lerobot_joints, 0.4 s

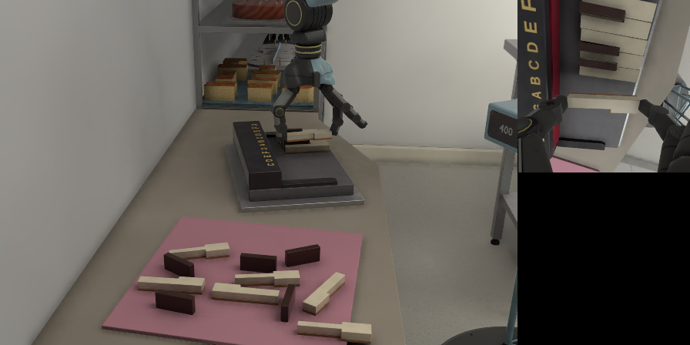R joints 13 35 -42 118 34 41 113, 441 -409 112, -3 1 -100, -99 16 3, 106, tips 0 -66 176, 30 126 155, 0 63 179, -30 123 158. Torso joints 490. Base. Camera 1117 880 610, -36 -85 -39, -92 39 0
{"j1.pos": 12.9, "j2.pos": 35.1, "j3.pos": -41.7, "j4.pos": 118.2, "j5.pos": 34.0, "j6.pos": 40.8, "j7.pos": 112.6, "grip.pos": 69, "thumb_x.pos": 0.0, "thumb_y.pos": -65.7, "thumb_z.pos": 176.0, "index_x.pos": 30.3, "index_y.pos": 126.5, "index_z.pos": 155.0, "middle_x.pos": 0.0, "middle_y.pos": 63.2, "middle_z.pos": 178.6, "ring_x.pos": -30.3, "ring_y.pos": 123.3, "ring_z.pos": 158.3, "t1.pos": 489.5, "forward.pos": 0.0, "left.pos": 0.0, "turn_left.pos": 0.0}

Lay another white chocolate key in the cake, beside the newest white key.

{"j1.pos": 13.7, "j2.pos": 36.3, "j3.pos": -42.6, "j4.pos": 117.7, "j5.pos": 35.4, "j6.pos": 40.8, "j7.pos": 115.3, "grip.pos": 60, "thumb_x.pos": 0.0, "thumb_y.pos": -61.2, "thumb_z.pos": 176.2, "index_x.pos": 30.3, "index_y.pos": 126.6, "index_z.pos": 154.9, "middle_x.pos": 0.0, "middle_y.pos": 56.7, "middle_z.pos": 178.9, "ring_x.pos": -30.3, "ring_y.pos": 125.4, "ring_z.pos": 156.2, "t1.pos": 489.6, "forward.pos": 0.0, "left.pos": 0.0, "turn_left.pos": 0.0}
